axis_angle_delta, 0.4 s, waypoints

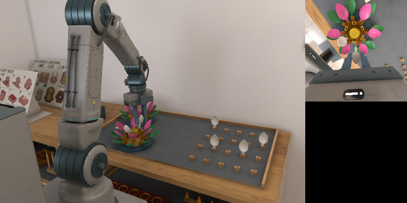R 455 77 139, -1 -2 -100, 92 -40 0, 27. Base. Camera -364 -496 568, 80 50 -33, 51 -86 -5

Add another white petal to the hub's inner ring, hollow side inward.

position: -0.1 0.9 -1.9; rotation: 0.19 -0.13 -0.97 4.2; gripper: 2.3
base: 0.0 0.0 0.0
